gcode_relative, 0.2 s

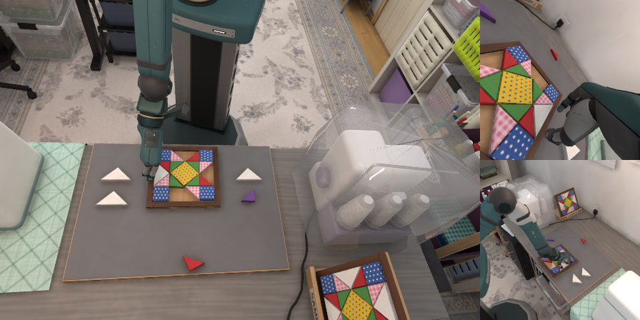R 562 38 59, 5 -18 -98, 95 30 0, 24, tips 15 20 124, 15 75 125, 6 43 74. Base. Camera 937 280 782, -56 -1 -83, -23 96 14

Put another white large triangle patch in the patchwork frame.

G91 G1 X4.4 Y-13.1 Z7.9 A1.4 B0.2 C-3.3 S26.7
M100 (index) 0.1 1.1 0.0
